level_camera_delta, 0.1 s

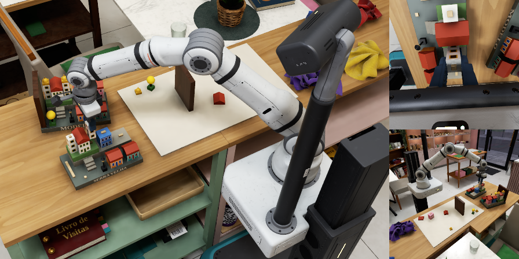R -267 1274 1085, 1 100 0, -52 0 86, 21. Base. Camera 1437, 4 76 64, 100 -5 0

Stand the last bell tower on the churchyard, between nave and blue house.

R500507500500500500479 B500500500
